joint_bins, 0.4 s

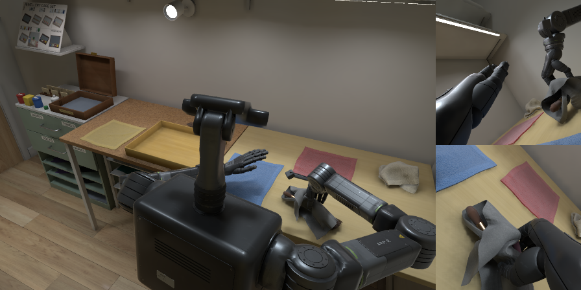R joints 87 37 -87 101 53 -68 57, 555 -106 798, -7 -2 -100, 97 23 -8, 10, tips 16 32 124, 21 62 125, 4 52 126, -12 52 121, -27 61 109. L joints 45 46 -52 83 -2 39 59, 568 126 835, 44 -78 -44, -20 39 -90, 30, tips 56 -104 74, 27 -144 97, 4 -154 102, -17 -145 97, -40 -122 86. Torso joints 198. Base. Camera -337 -272 1602, 71 46 -54, 54 -84 -1

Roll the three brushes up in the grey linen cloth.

123 124 127 118 123 136 125 0 128 128 128 128 128 128 128 128 128 128 128 128 128 128 128 128 128 128 128 128 128 128 80 128 128 128 128 128 128 128 128 128 128 128 128 128 128 128 128 128 128 128
